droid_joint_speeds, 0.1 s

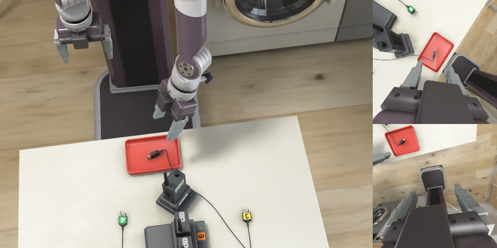R joints -22 18 23 119 0 19 22, 342 -76 265, 0 0 -100, 0 -100 0, 94. L joints -3 36 54 68 60 23 -120, 481 92 133, 15 -34 -93, -92 -40 0, 60. Torso joints 882. Camera 1241 127 1455, -50 1 -87, 9 100 -4

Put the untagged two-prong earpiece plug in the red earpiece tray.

done
